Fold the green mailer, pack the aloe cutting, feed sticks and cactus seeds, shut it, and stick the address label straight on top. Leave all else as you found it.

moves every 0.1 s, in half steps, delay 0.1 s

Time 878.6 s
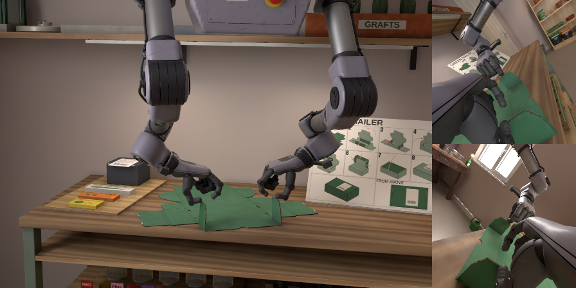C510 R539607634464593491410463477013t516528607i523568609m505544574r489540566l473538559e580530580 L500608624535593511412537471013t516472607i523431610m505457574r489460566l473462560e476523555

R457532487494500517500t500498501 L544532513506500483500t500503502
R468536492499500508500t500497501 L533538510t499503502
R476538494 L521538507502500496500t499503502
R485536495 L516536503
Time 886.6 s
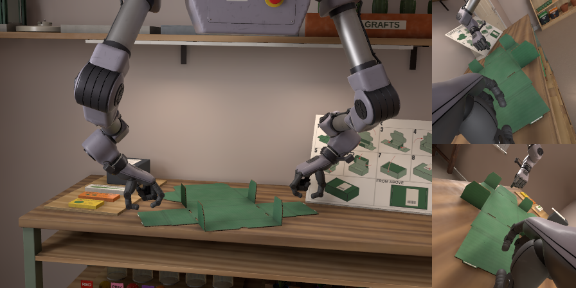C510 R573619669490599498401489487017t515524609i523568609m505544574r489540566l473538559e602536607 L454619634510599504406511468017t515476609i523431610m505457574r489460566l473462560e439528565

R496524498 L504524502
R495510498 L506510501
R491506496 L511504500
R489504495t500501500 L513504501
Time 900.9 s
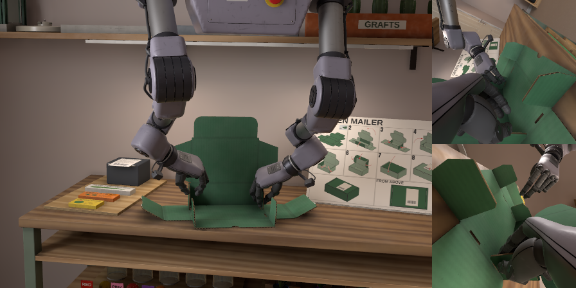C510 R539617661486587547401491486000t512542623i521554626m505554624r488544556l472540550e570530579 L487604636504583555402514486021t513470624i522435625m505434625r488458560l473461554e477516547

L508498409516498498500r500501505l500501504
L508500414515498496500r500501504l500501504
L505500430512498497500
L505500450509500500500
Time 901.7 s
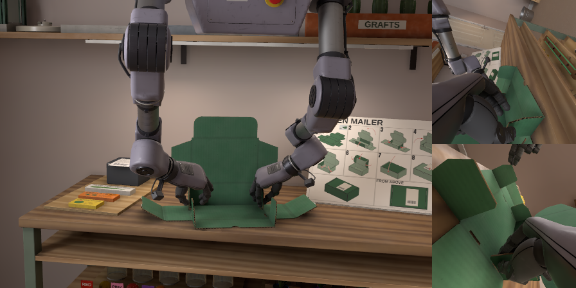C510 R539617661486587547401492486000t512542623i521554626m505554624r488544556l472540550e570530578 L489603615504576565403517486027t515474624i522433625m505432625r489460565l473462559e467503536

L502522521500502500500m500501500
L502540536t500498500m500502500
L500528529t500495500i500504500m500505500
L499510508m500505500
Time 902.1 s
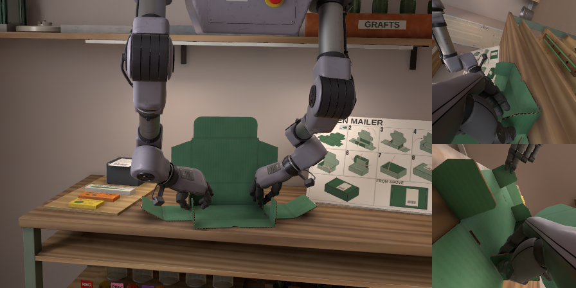C510 R539617661486587547401492486000t512542623i521554626m505554624r488544556l472540550e570530578 L489609620504575566402517486023t515472624i522433625m505434626r489460565l473462559e468509540

Lt500496500m500506500
Lt500496500i500504500m500506500
Lt500496500i500504500m500506500
Lt500496500i500504500m500506499
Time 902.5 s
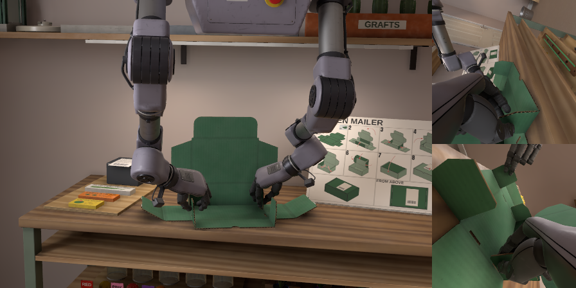C510 R539617661486587547401492486000t512542623i521554626m505554624r488544556l472540550e570530578 L489609619504576565402517486013t515467624i522438625m505441626r489460565l473462559e468509540

Lt500496500i500504500m500506499
Lt500496500i500504500m500505500
Lt500496500i500504500m500504500
Lt500501500i500504500m500499500
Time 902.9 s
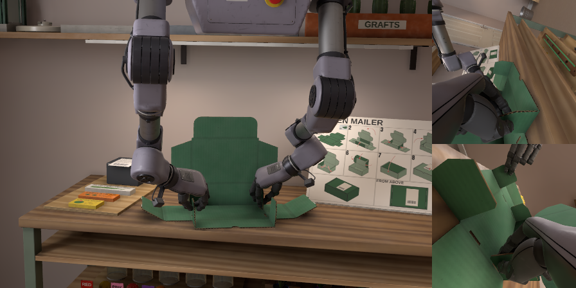C510 R539617661486587547401492486000t512542623i521554626m505554624r488544556l472540550e570530578 L489609619504576565402517486004t515464625i521443625m505447626r489460565l473462559e468509540

Li500504500
Li500505500
Lt501492498i500502499m500504499
Lt502480493i500506497m500509496r500500498l500500498
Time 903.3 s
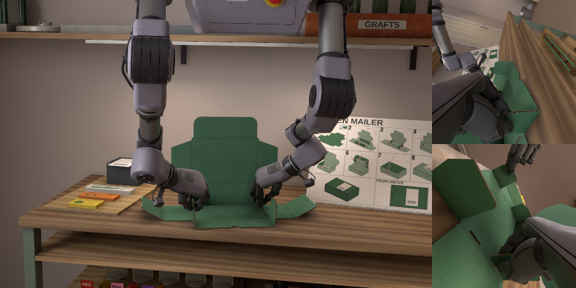C510 R539617661486587547401492486000t512542623i521554626m505554624r488544556l472540550e570530578 L489609619504576565402517486002t515464624i521448625m505446625r489460565l473462559e468509540

Lt504470487i499511494m500514493r500500497
Lt504470485i499513493m500515491l500500497
Lm500516491r500500497
L501500503498500499500i499513494r500500497l500500498
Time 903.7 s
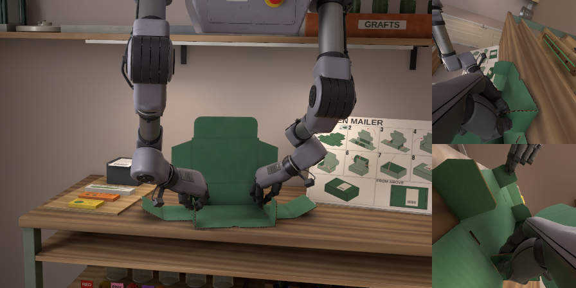C510 R539617661486587547401492486000t512542623i521554626m505554624r488544555l472540550e570530579 L489609619504576565402517487000t514460623i521448624m505447625r489460562l473462556e468509540

L500496509490502498500l500500498
L498494514482504496500t505472487r500499497l500500498
L497492521476504496500
L497492525469504495500r500499497l500499498
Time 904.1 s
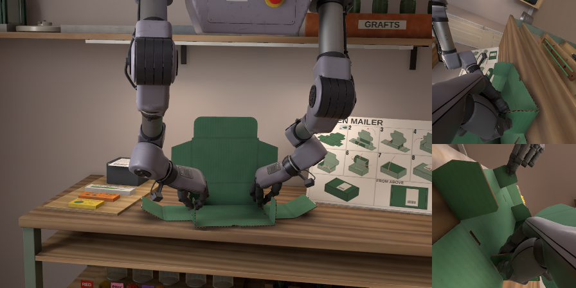C510 R539617661486587547401492486000t512542623i521554626m505554624r488544556l472540550e570530579 L489608621508583556402518487000t514460623i521448624m505447625r488459559l473462554e471510542

L497492527465506495500
L496492529463506494500
R501512503496500500500 L496492529462508492500t505471486m500517490r500499499l500499498
L496494529464510488500
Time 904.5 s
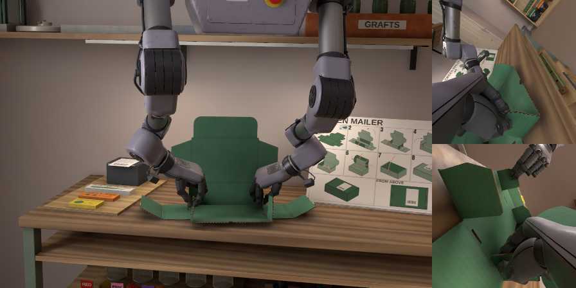C510 R539617661486587547401492486000t512542623i521554626m505554624r488544556l472540550e570530579 L488607625513593535402518488000t514460624i521449624m505447625r488458557l473461552e474515546

L495496531465510486500
L498498530465512486500
L499500526468512488500
L500502524472510490500
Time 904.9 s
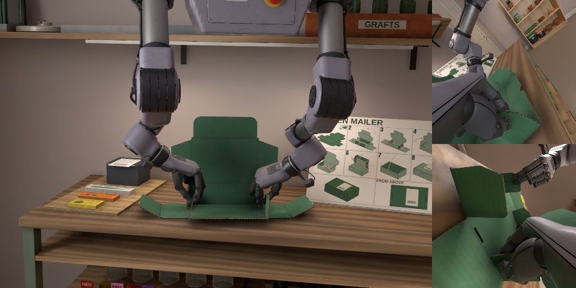C510 R539617661486587547401492486000t512542623i521554626m505554624r488544556l472540550e570530579 L487606630524597506404525491000t513460624i521448624m505447625r488457556l472460551e469528560

R500510500 L502502521474508489500t507471486l500499500
L501502522476510489500
L500506530480512487500
L498512534484510482500
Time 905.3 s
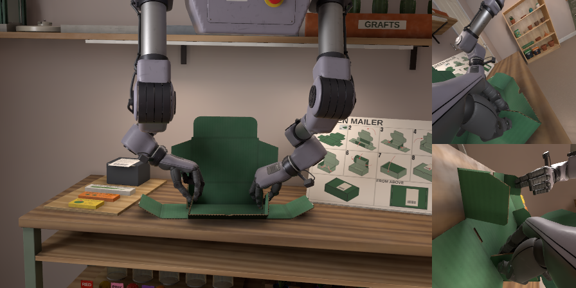C510 R539617661486587547401492486000t512542623i521554626m505554624r488544556l472540550e570530579 L487606634532594487405531495000t514460623i521447625m505446625r488457556l472460551e466535572

L497516536490508483500
L499520532498506486500t504472486i499515493m500517491
R503504499 L501526527500504489500
R503500499 L501528522500502491500
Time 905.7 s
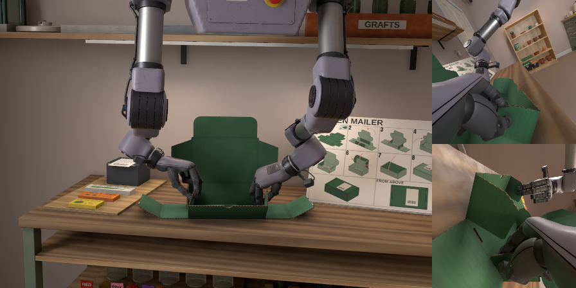C510 R539617661486587547401492486000t512542623i521554626m505554624r488543556l472540550e570530579 L486607640540590481408540499000t517455621i521442625m505444627r488457556l472460551e461539583

R501500498 L503524512
R502502496 Lt502478489
hold
hold
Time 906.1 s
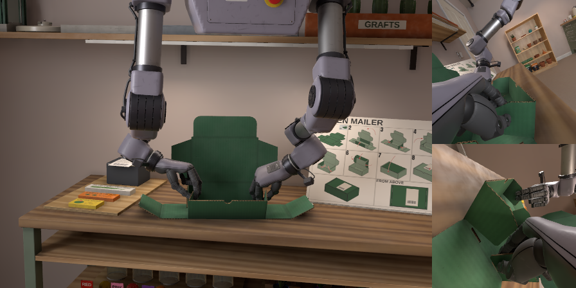C510 R539616662486588546401491486000t512542623i521554626m505554625r488543556l472540550e570530579 L486609642541589480409542499000t516454621i521442626m505443628r488457556l472460551e460540586

L500516509498504499500
L496518524494510499500
L494518532490514498500
L494514532492512499500
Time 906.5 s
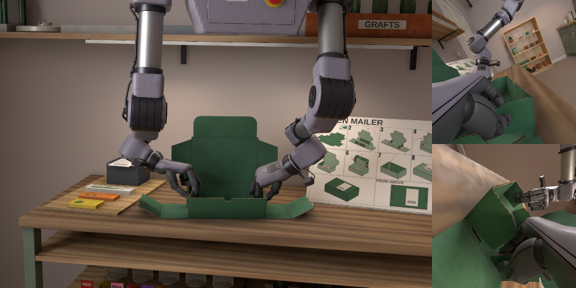C510 R539616661486588546401491486000t512542623i521554626m505554625r488543556l472540550e570530579 L484610646540588473409542503000t517453621i521442626m505444628r488457556l472460551e460542595

L498516523496508498500
L502518505500502500500
R501504498498494499500 L507516490502494501500
R503504497498488499500 L511512476503488499500
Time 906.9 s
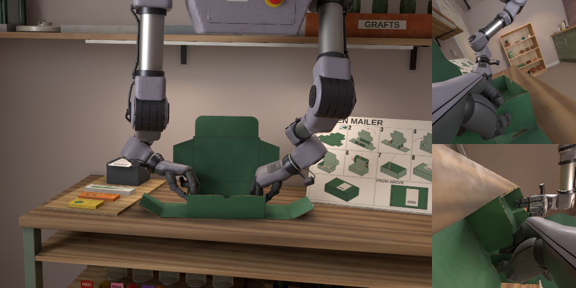C510 R539616661485588546402491485000t512542623i521554626m505553624r488543556l472540550e570530579 L484612649539587470409542504000t517453620i521442626m505444628r488457556l472460551e461543600

R505504498498486499500 L512510468501488498500
R505506498497488501500 L513510466500488500500
R503506497497492501500 L508510477502492501500
hold
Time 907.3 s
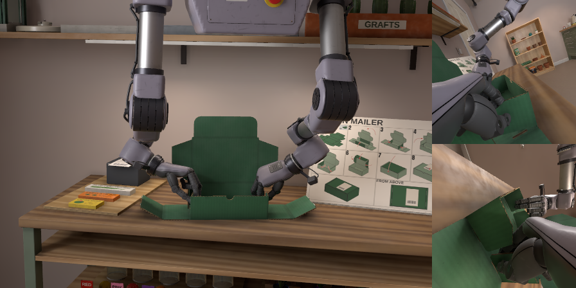C510 R540616662481588544403491477000t512542623i521554626m505554625r488543556l472540550e573531581 L486612645541587474409542497000t517453620i521442626m505444628r488457556l472460551e461542593

R501504498 L503510493501498498500
hold
hold
L501510498503502499500
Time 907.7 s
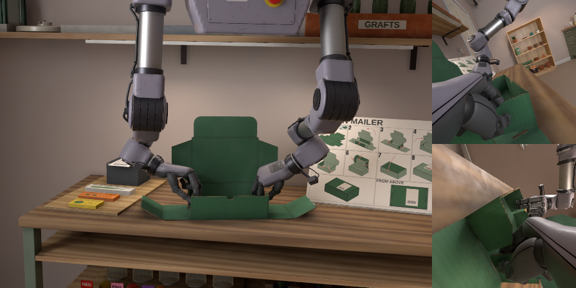C510 R540616662481588544403491477000t512542623i521554626m505554625r488543556l472540550e573531581 L486612645541587474409542497000t517453620i521442626m505444628r488457556l472460551e460542593

L501510503503506499500
L499510506503506499500
Rt504522490i499485494m500489495 L500512511503506499500
Rt502508497i500495498m500496498 L500512511
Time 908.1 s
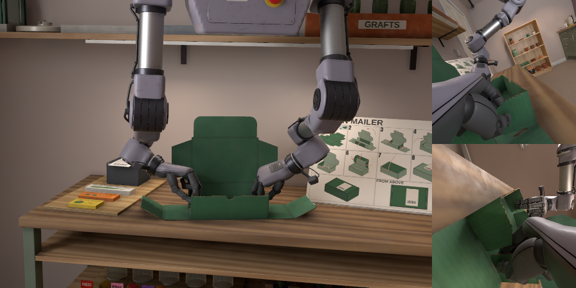C510 R540616661481588544403491477000t512542623i521554626m505554625r488543556l472540550e573532581 L485612646540587473409542502000t517453621i521442626m505444628r488457556l472459551e461542595

Rt500499500i500501500m500501500
hold
Rm500501500
Rt501500500i500501500m500501500
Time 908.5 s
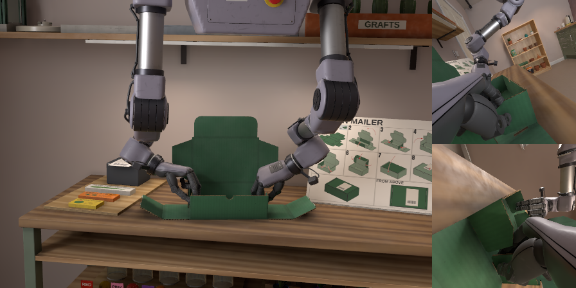C510 R540616661481588544403491477001t512540623i521556627m505556625r488543556l472540550e573532581 L485612646540588474409542503000t517453621i521442626m505444628r488457556l472459551e461542596

Rt501498500i500503500m500503500
Rt502493500i501509499m500506500r500498503l500499503
Rt503487500i501511499m500510500r500499504l501498505
Rm500510500r500498509l501498506
Rt501493501l500499505
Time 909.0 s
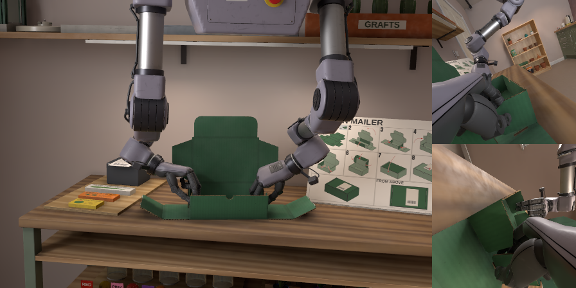C510 R540616661481588544403491477022t515529624i522567625m505565625r488542559l473538555e573531581 L485612646540588474409542503000t517453621i521442626m505444628r488457556l472459551e461542596

Rm500503500r500500508l500499504
R501502503r500500507
R503482499r500499507
R502456495i500499500r500499506l500500501
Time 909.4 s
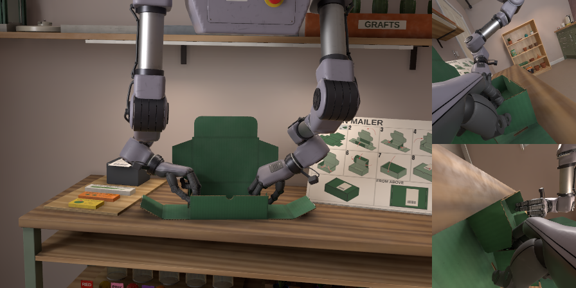C510 R540614661481588544403491477027t515526624i522568626m505568625r489541569l473537559e573531580 L485612646540588474409542503000t517453621i521442626m505444628r488457556l472459551e461542596

R506432492498502499500r500499499
R515426491495506502500r500500496
R535446491479522513500 L504510502
R554468491462538522500
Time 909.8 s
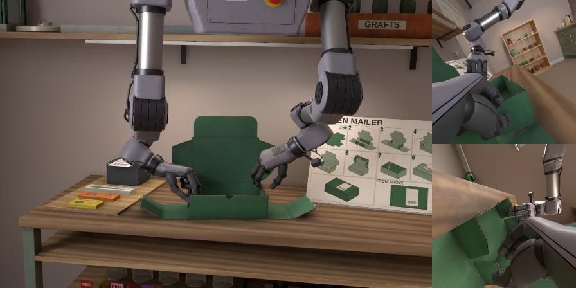C510 R543601658481590538402486485026t515526624i522567626m505568625r489540567l473537559e577526573 L485612646540588474409542503000t517453621i521442626m505444628r488457556l472459551e461542596

R567486493453544527500r500500499
R569496494453546527500
R572502495450548528500
R576506497451548526500
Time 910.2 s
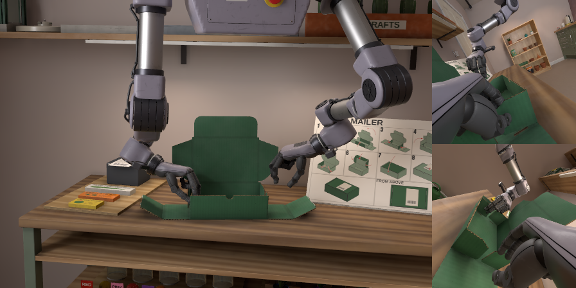C510 R556599656473595515407470522026t515526624i522567626m505568625r489540566l473537559e600522575 L485612646540588474409542503000t517453621i521442626m505444628r488457556l472459551e461542596

R574514502453550521500
R573522504454554514500
R572528506455554513500
R574534507455554513500
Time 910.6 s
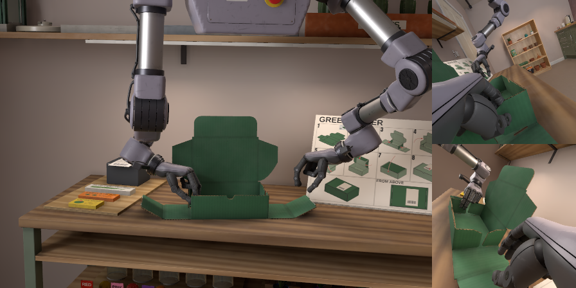C510 R573603655459591492434476571026t515526624i522567626m505568625r489540566l473537559e625513585 L485612647540588474409542503000t518453621i521442626m505445627r488457556l472459551e461542596

R562544508458548510500
R548554506464542508500
R524554504476528505500
R507548503485516500500
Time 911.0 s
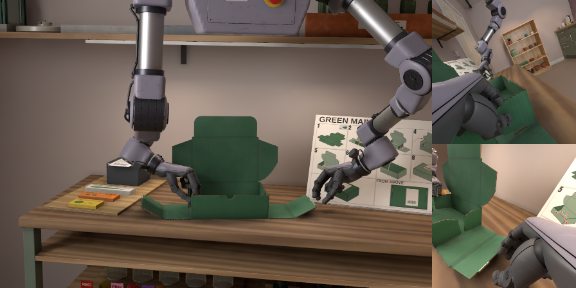C510 R583614656449584482460495592026t515526624i522567626m505568625r489540566l473537559e625516589 L485612647540588474409542503000t518453621i521442626m505445628r488457556l472459551e461542596

R499528502
R498508499
hold
R502500501
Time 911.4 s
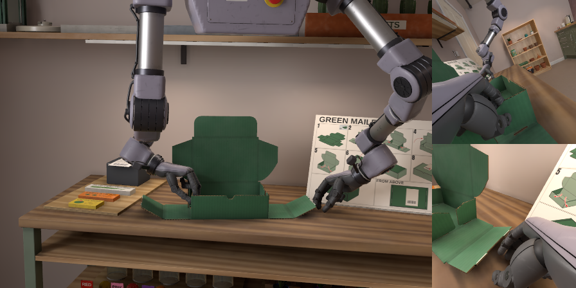C510 R583617656449584481463498593026t515526624i522567626m505568625r489540566l473537559e622519589 L485612647540588474409542503000t518453621i521442626m505445627r488457556l472459551e461542596

R497500501
R474500499499500502500
R448502499499500506500
R435502499501500507500
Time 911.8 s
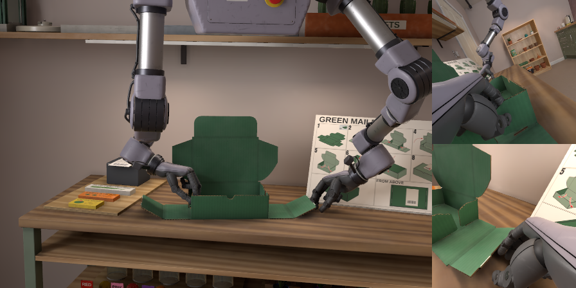C510 R577618656447583481463497593026t515526624i522567625m505568625r489540566l473537559e617521587 L485612647540588474409542503000t518453621i521442626m505445628r488457556l472459551e461542596

R437498498499500506500t500498500i500502500m500501500
R454478495499500506500t500497500i500504500m500502500
R468458494503498503500t500499500i500503500m500501501
R474450490520484505500t501496500i501506500m500504501
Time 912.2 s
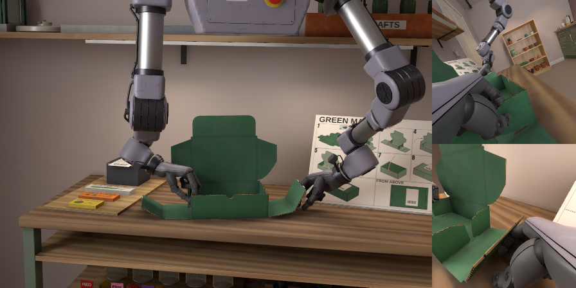C510 R566613655444581481463495593030t514524625i523570625m505569625r489540566l473537559e611522582 L485612647540588474410543503000t517453621i521442626m505444628r488457556l472459551e461542596

R470452489539468506500t501499500i500503500m500501500 L502510501497500501500
R467456492549458504500t500496500i501506500m500504500
R459462493553454504500t500499500i500502500m500501500
R452468494554452502500t500496500i501506500m500504500
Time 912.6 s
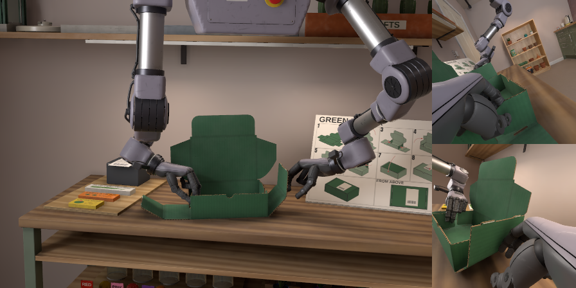C510 R559604653445583493439466572037t515521625i523574625m505573626r489540566l473537559e614519582 L485612647540588474409542503000t517453621i521442626m505444628r488457556l472459551e461542596

R444472497555448500500t500494500i501508500m500505500
R439484499554448496500t500495500 L503510499
R436496502555450490500i501506500
R434506501555448485500
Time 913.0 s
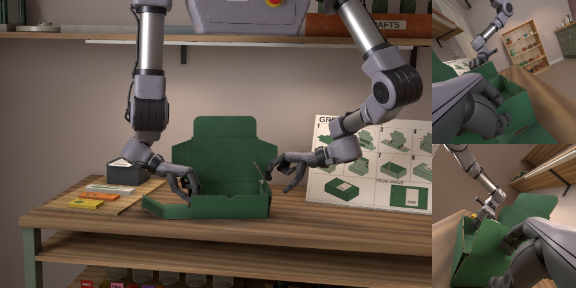C510 R546600653448585509418448524047t515516625i523580625m505577626r489540566l473537559e604525582 L485612647540588474409542503000t517453621i521442626m505445627r488457556l472459551e461542596

R440516502547452479500
R458528505528470471500i500501500
R477534507512490468500t500502500m500498500
R494530504505498478500i500496500
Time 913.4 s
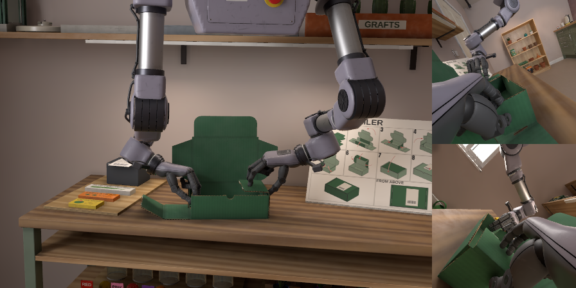C510 R536604654459589518409459492048t515516625i524582625m505577625r489540566l473537559e588530581 L485612647540588474409542503000t518453621i521442626m505445627r488457556l472459551e461542596

R504526500507500490500t500504500i500495500m500499500
R510522498510500498500t500500499i500495500
R508518497511500500500t500501500i500499500m500499500
R508512497511500500500t500506499i500498500m500496499r500500499l500500499
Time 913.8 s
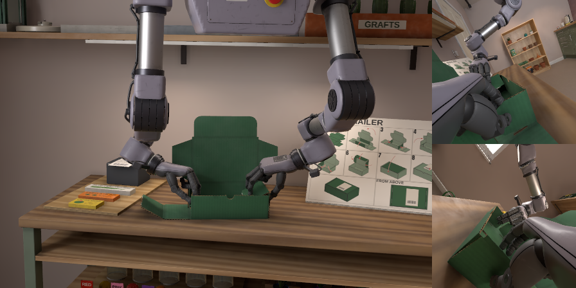C510 R537609654464590524407465489044t515518624i523578625m505577625r489540566l473537559e582531581 L485612647540588474409542503000t518453621i521442626m505445627r488457556l472459551e461542596

R507510499511500500500i500498500r500500497l500501498
R509508500511500500500t500507499i500497500m500496499l500500498
R507506499511500500500i500496500m500496500l500500498
R505504498513500501500i500495500l500500499
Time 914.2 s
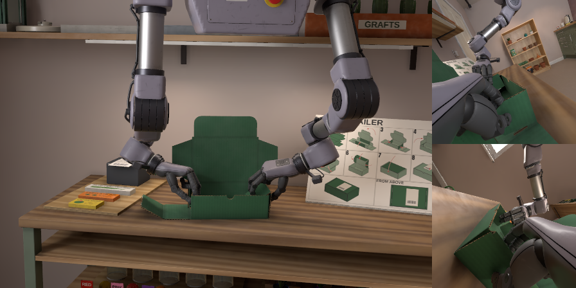C510 R538611654463588531407466487036t515524623i523578625m505574625r489540564l473538558e584530580 L485612647540588474409542503000t517453621i521442626m505445627r488457556l472459551e461542596

R505502498511500500500i500496500
Rt501500500i500499500m500500499
R503500499503500497500t500501500i500497499m500497499r500500503l500500503
R500502500502500496500t501513497i499491498m500491497r500500501l500500501
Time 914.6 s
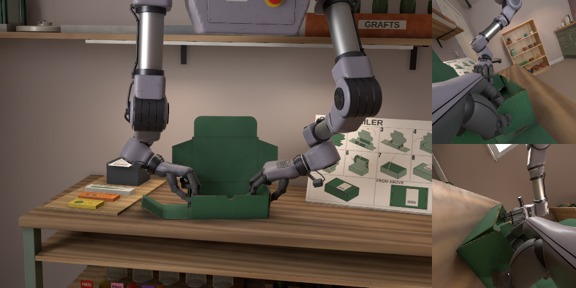C510 R539611654463586537407467484035t515525623i523578625m505573625r489540564l473538557e585529579 L485612647540588474409542503000t518453621i521442626m505445627r488457556l472459551e461542596

R500502500501500494500t502525492i499484497m500486495r500501498l500501498
R502504501501500492500t503528490i499484497m500485495r500500497l500500497
R500504500502500490500t504525491i499488498m500488497r500500497
R498504499502500486500t504523492i499490498m500488497r500500497l500500498
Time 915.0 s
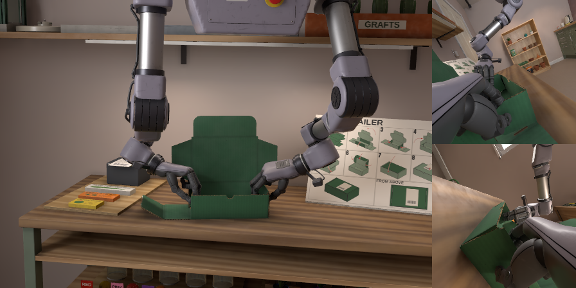C510 R539612654468587538405473484017t514534622i522568624m505565623r489540562l473538556e582529578 L485612647540588474409542503000t517453621i521442626m505445628r488457556l472459551e461542596

R496506498502500481500t504523491i499490498m500488496l500500498
R496508500504500477500t504525490i499489497m500487495r500501497
R496510500504500476500i499489498m500487496r500501497l500501498
R496510500501500483500l500501498
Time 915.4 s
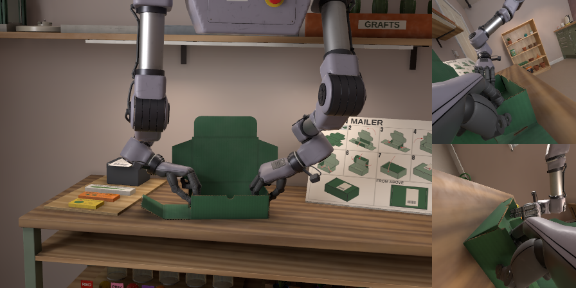C510 R540613654480590540402486483011t514537622i522564624m505562623r488541559l473538554e575528576 L485612647540588474409542503000t517453621i521442626m505445627r488457556l472459551e461542596

hold
Rt505523490r500501498l500501498
hold
hold
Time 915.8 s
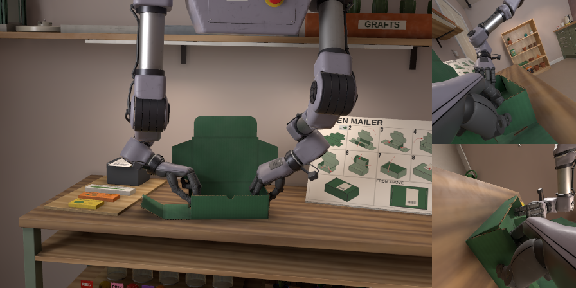C510 R540613654485590540402491483008t514538621i522562624m505560623r488542556l472540551e569527575 L485612647540588474409542503000t517453621i521442626m505445628r488457556l472459551e461542596

R495504502500504500500t503514495i500496499m500494498
R496500505500508500500t502498502i500502501m500502502r500498510l501498509
Rt503510497i500496499m500496499r500498508l501498507
R498504505499502502500t504523491i499490497m500490496r500499504l500499503
